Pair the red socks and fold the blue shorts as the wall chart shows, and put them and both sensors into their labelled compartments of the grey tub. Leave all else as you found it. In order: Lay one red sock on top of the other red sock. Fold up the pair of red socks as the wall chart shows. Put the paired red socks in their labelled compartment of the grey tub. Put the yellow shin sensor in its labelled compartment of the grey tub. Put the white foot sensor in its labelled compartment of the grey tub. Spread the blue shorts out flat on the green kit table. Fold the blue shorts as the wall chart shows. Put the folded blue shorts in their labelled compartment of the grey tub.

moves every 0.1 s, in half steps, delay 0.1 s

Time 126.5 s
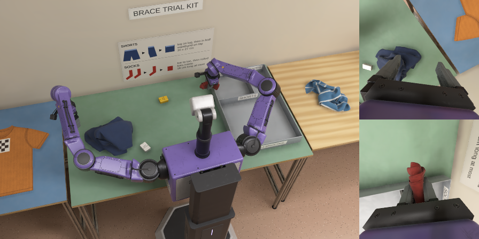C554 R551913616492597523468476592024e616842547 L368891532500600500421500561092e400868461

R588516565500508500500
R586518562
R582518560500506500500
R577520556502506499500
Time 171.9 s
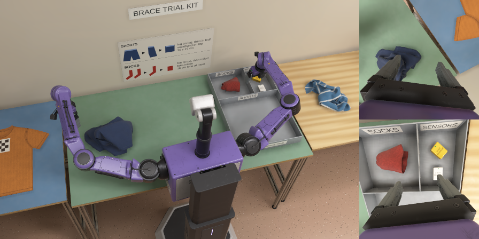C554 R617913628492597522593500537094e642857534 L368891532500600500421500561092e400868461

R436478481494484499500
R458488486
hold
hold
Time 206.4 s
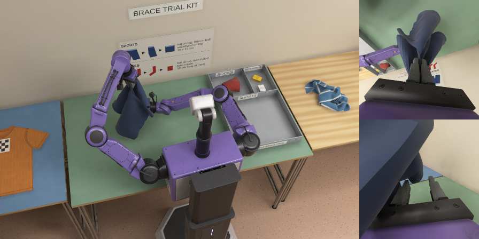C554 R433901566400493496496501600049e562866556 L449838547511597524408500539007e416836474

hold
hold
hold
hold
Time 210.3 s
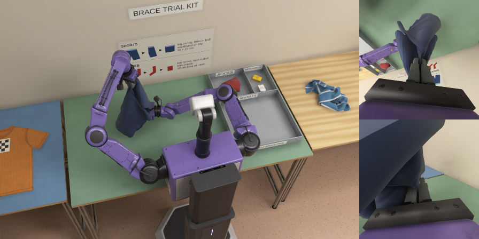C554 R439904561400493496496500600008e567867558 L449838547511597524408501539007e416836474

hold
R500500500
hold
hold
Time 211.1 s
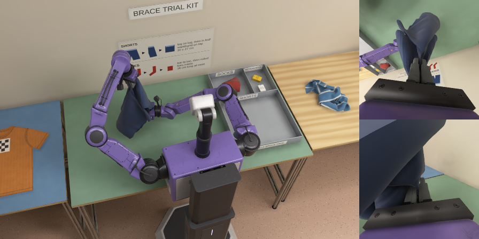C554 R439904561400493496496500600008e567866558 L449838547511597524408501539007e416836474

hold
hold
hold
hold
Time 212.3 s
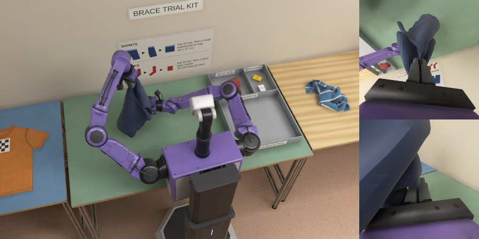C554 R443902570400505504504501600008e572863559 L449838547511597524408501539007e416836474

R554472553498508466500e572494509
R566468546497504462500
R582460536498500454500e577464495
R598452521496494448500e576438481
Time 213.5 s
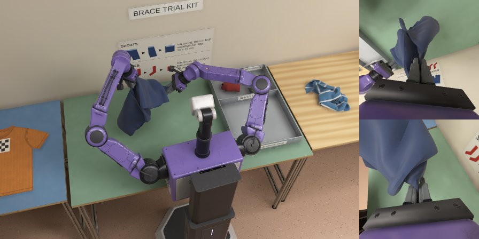C554 R488878570430571492488500599008e605840549 L449838547511597524408501539007e416836474

R581452440505478474500
R565464450503482479500
R546474464502486485500
R527486479
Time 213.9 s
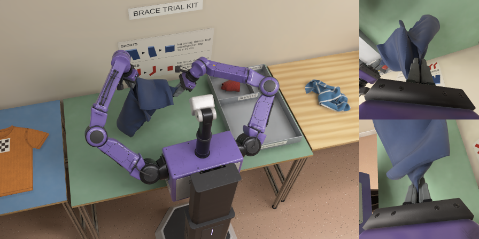C554 R501870561442580487476499597008e612834542 L449838547511597524408501539007e416836474

hold
hold
hold
hold
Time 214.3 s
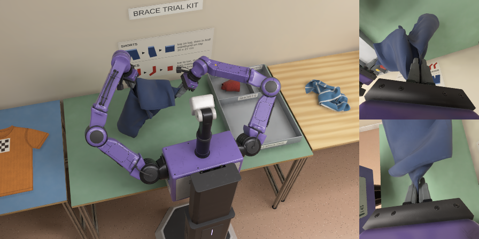C554 R504869559445582485474500597008e613833541 L449838547511597524408501539007e416836474

R499498498 L501496497
R499492498e500492500 L502490499e502490499
R500480500e500480500 L500480500e502480499
R502466499e502466499 L500466500e500466500
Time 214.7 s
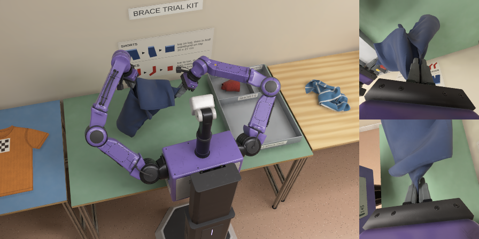C554 R503869559445582485474500597008e613833541 L449837547511597524408501539007e416836474

R502452499e502454499 L499450498e501452502
R502440499e500446500 L501438497e506442501
R500434500e499442498 L502432499e507436500
R500436500e499442498 L502436499e506438501
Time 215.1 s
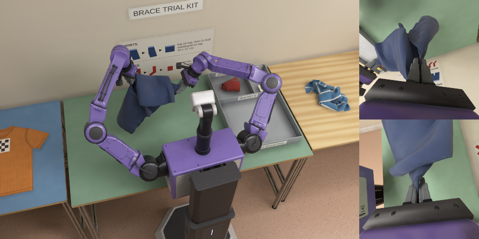C554 R503861559445582485474500597008e613826541 L449829547511597524408501539007e416829474

R500440500e500444500 L502440499e503442501
R502444499e500446500 L500442500e500444500
R502444499e500446500 L500442500e500444500
R502442499e500444500 L500442500e503442501
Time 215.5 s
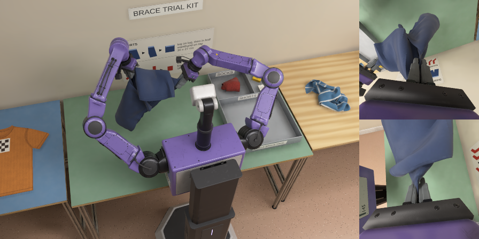C554 R503851559445582485474500597008e613817541 L449819547511597524408501539007e417819474

R500444500e500446500 L501444497e500444500
R500444500e500446500 L501444497e500446500
R500448500e500448500 L501446497e498448501
R500448500e500446500 L500446500e500446500
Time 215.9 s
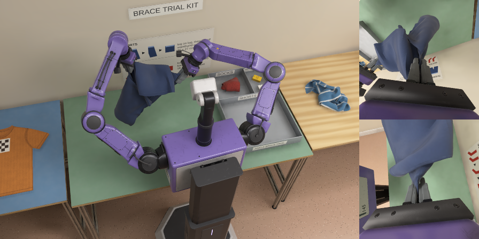C554 R503842559445582485474500597008e613808541 L449810547511597524408500539007e417810474

R502448499e500446500 L500446500e500446500
R502446499e500446500 L500444500e500444500
R501444497e500446500 L502444499e500444500
R502446499e501446502 L502446499e500446500
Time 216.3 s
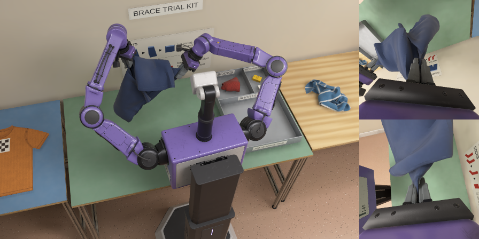C554 R503833559445582485474500597008e613800541 L449802547511597524408501539007e417802474

R500446500e500446500 L502444499e500444500
R500448500e501446502 L500448500e498448501
R500456500e501448502 L500454500e496452500
R502468499e501458502 L499468498e493464500
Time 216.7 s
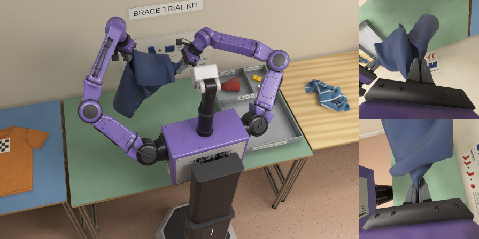C554 R503824559445582485474500597008e613791541 L449793547511597524408500539007e417793474

hold
hold
L500496500
hold
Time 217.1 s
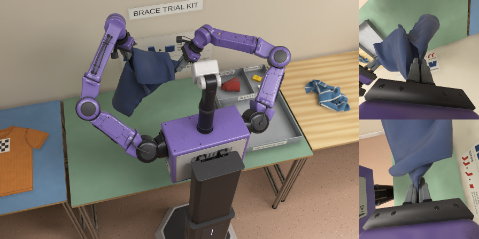C554 R504822559445582485474500597008e613786541 L449790547511597524408500539007e416789474

hold
hold
hold
R499498498
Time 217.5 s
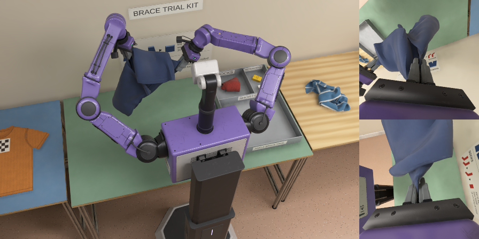C554 R504822559445582485474500597008e613786541 L449790547511597524408500539007e416789474

hold
hold
hold
hold
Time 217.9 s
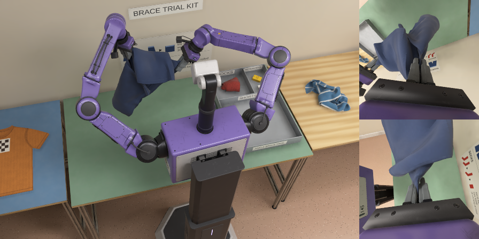C554 R503822559445582485474500597008e613785541 L449790547511597524408500539007e416789474

hold
hold
hold
hold
hold
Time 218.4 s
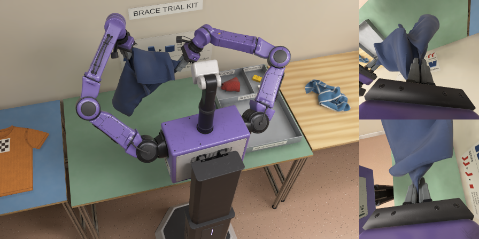C554 R503822559445582485474500597008e613785541 L449790547511597524408500539007e416789474

hold
hold
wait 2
R500494500 L497506499504502500500
R500490500 L493514497508506497500
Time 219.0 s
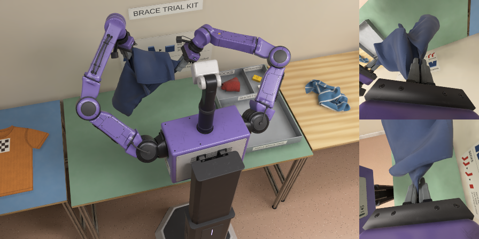C554 R503822559445582485474500597008e613785541 L449790547511597524408500539007e416789474

R499486498 L491524496513508494500
R498484497 L487530494516512492500
R496482498501500497500 L485538495518512491500
R496478498 L487542494520514490500
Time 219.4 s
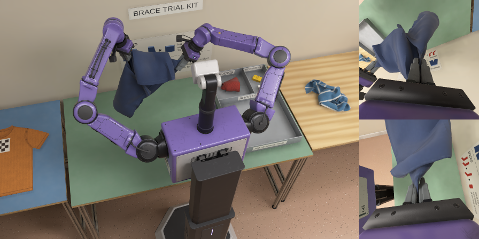C554 R503820559445582485474500597008e613785541 L448793547514595529410500543007e412794472

R496476498 L488546496520516487500
R496474498502498499500 L489550497522518486500
R498472497 L491552496524520485500e463576459
R496470498502498499500 L491552496524520485500
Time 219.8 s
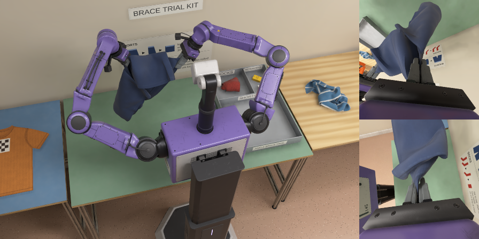C554 R503816559446583485474500597008e611784540 L446801546523590538414501550007e405804467

R496468498 L492552495524518485500
R496468498501500497500 L495552496524518485500
R496468498 L498550497523518484500
R496466498501500497500 L501548497521518485500
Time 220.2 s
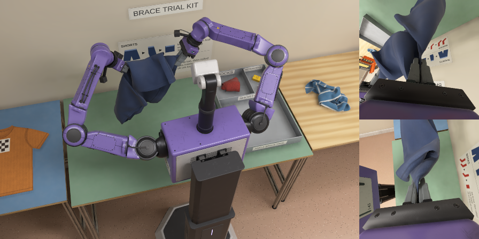C554 R502812558447583485473500596008e609782539 L445810546534582546419500559007e400815459

R496466498501498497500 L504546500520518483500
R496466498 L510546501518518484500
R496466498 L515548502517518482500
R496466498501500497500 L521550503517520482500
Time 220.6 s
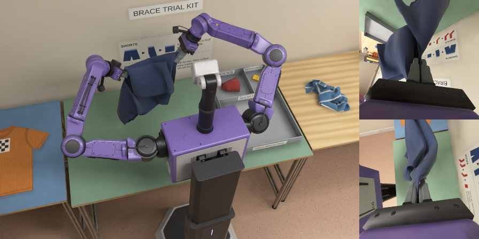C554 R501806558448584485472500596008e606780538 L445818546546572551426500567007e399822450

R496466498 L529550505518520479500
R496464498501498497500 L534552505517522478500
R496466498 L538552507517522478500
R496466498502498499500 L540552508517522478500
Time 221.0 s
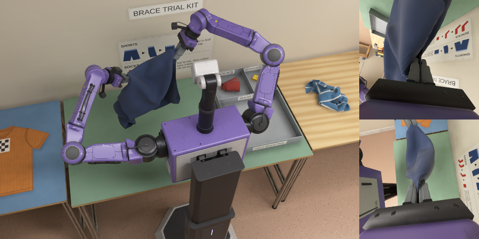C554 R500801558449585485472500596008e604778537 L449826547559562552434500575007e399826444

R497468499 L543550509517522478500
R496470498502500499500 L545550507516522476500
R496472498501500497500 L545548507514522477500
R496474498 L545546507514522477500
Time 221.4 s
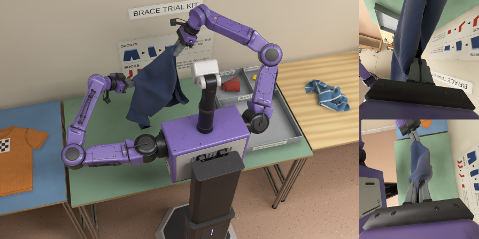C554 R500796558450585485471500596008e601776536 L456835548572549549444501583007e400829442

R497476499 L543542509513520480500
R497478499 L540540508512518481500
R499478498500498500500 L538536507511516484500
R499482498 L535532507509514485500
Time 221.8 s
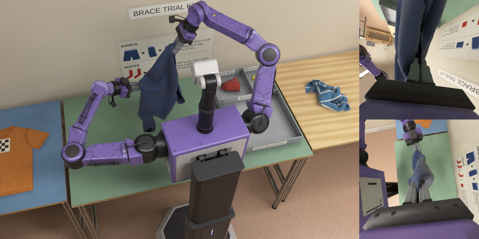C554 R499792557451586486471500596008e598775535 L463842550583536543454501589007e399830445

R499484498 L531526504507512489500
R499486498502500499500 L525520503505510490500
L515512502
hold
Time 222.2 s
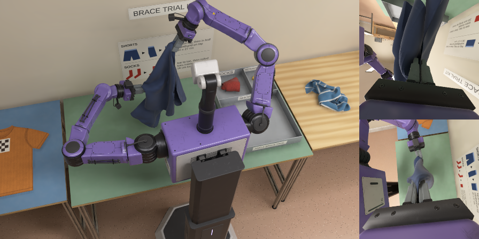C554 R499789557452586485471500596008e596774535 L468847551588528538461500592007e399831449

hold
hold
hold
L507502500500502500515
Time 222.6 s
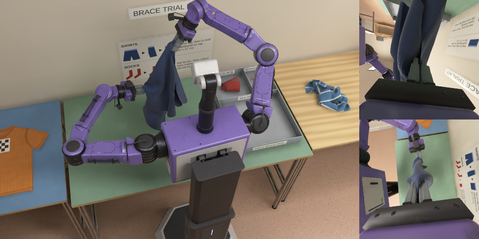C554 R499789557452587486471500596008e596774534 L469848551589526537462500592007e399832449

L514506503500502500538
L518510503
L517514504500500500510
L504516500
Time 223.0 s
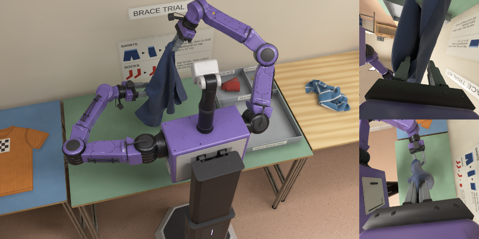C554 R499789557452587486471500596008e596774534 L471848551589526536463500593045e399832451

L491518496501500497507
L472520489502502496500
L457522484501504494506
L445526480503504493500
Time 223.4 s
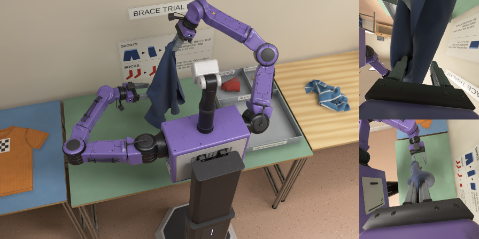C554 R499789557452587486471500596008e596774534 L470851551590525536463500593060e399832450

L439528477503506493503
L436532476503506493500
L438532475503506493500
L444534478503504493500
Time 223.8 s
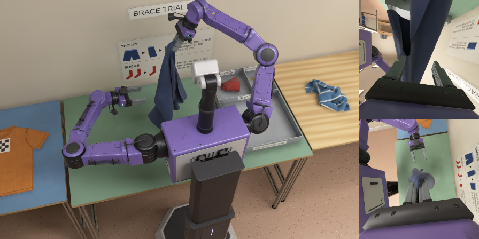C554 R499789557452587486471500596008e596774534 L461856548592521534465500594069e399833447

L452536480501504494500
L463540483501504494500
L472544485
L477552486501504497500
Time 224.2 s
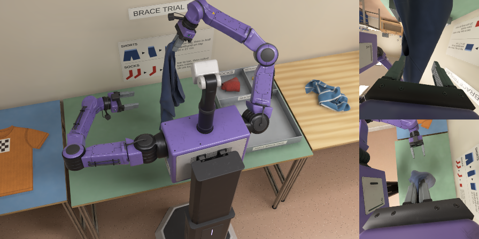C554 R499789557452587486471500596008e596774534 L452861544593518532468500595069e399834445

L481556488
L483564487501502497500
L484568486501502497500
L484570486
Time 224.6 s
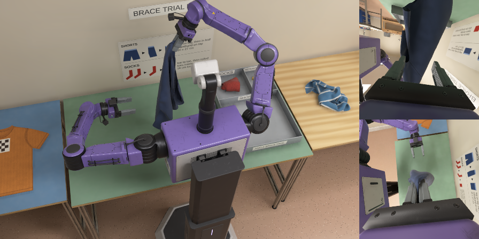C554 R499789557452587486471500596008e596774534 L449870542594516530469500595069e399835446

L486570485e501518516
L487568487500502500500e501522513
L490566487
L491560489501502497500
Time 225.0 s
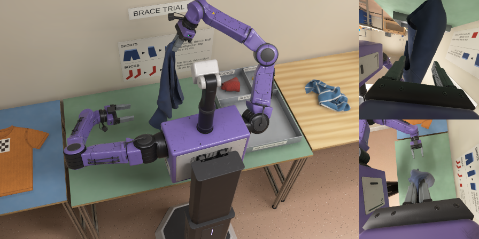C554 R499789557452587486471500596008e596774534 L446882540594515529470500595069e399837448

L492554491
L496546493
L499536494
L500524496
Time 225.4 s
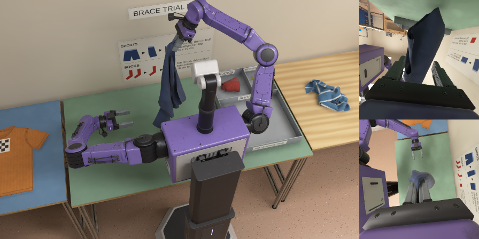C554 R499789557452587486471500596008e596774534 L445891538595513529471500596069e399841451

hold
hold
hold
hold
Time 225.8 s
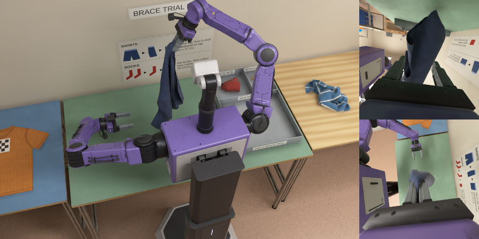C554 R499789557452587486471500596008e596774534 L444894538595514529471500596069e399841452

hold
hold
hold
hold
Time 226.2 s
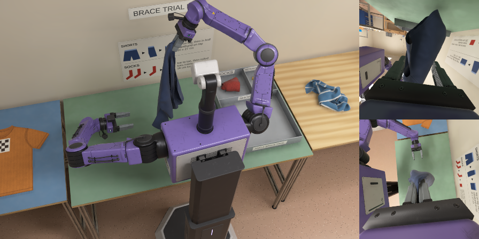C554 R499789557452587486471500596008e596774534 L444894538595514529471500596069e399841452

hold
hold
hold
hold
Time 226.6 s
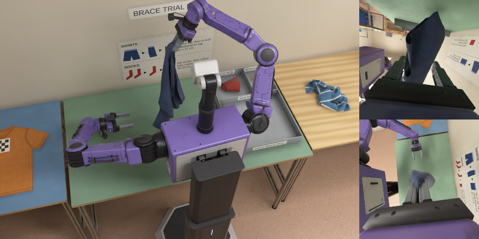C554 R499789557452587486471500596008e596774534 L444894538595514529471500596069e399841452

hold
hold
hold
hold
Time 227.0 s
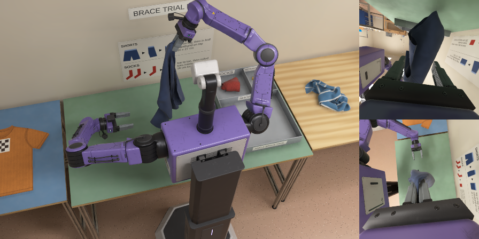C554 R499789557452587486471500596008e596774534 L444894538595514529471500596069e399841452

hold
hold
hold
hold
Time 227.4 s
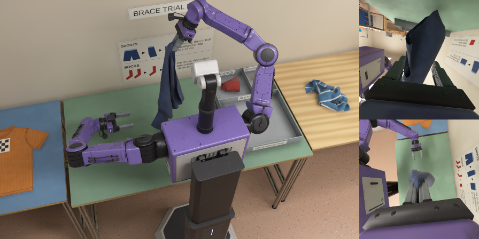C554 R499789557452587486471500596008e596774534 L444894538595514529471500596069e399841452

R500498500500506500500
R500498500500512500500
R500498500500518500500
R502500499500524500500
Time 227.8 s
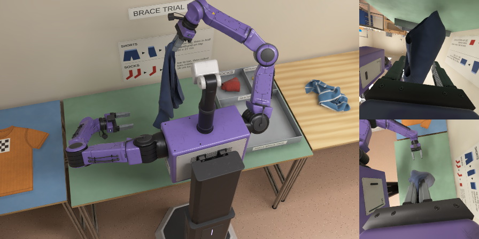C554 R499789557452587487473500596008e596774534 L444894538595514529471500596069e399841452

R502500499500528500500
R502500499500532500500e511484476
R502498499500536500500
R500500500500538500500
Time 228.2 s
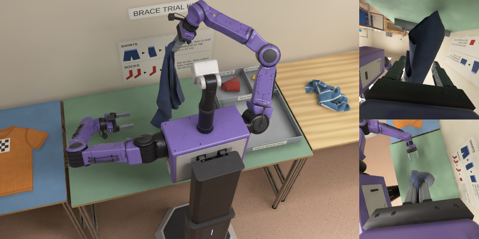C554 R499789557451587494487500599008e598772532 L444894538595514529471500596069e399841452

R500500500500540500500
R502500499499540498500
R502500499499540498500e503488482
R502500499499540498500e502492487
